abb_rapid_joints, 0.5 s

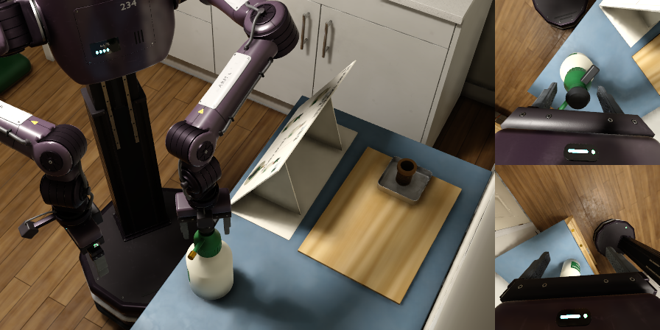R joints 122 37 -126 96 -72 22 42, 520 -221 312, 1 0 -100, -98 -21 -1, 110. L joints 100 10 -112 78 -72 14 140, 528 29 229, 0 1 -100, 31 95 1, 78. Torso joints 885. Base. Camera 1304 -225 1487, -56 26 -79, 42 91 -1
T_ROB_R: MoveAbsJ [121.7,37.3,-126.0,96.1,-71.5,22.5,42.4], vmax, fine, tool0;
T_ROB_R: g_MoveTo 109.6;
T_ROB_L: MoveAbsJ [100.4,9.8,-112.1,77.5,-72.5,14.1,140.0], vmax, fine, tool0;
T_ROB_L: g_MoveTo 78.0;
Set_torso [884.8];
Set_base [0.0,0.0,0.0];

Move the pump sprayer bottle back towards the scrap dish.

T_ROB_R: MoveAbsJ [121.6,37.4,-126.0,96.2,-71.4,22.4,42.4], vmax, fine, tool0;
T_ROB_L: MoveAbsJ [97.0,8.7,-115.1,75.8,-68.1,12.0,140.1], vmax, fine, tool0;
Set_base [-0.1,-0.1,0.0];
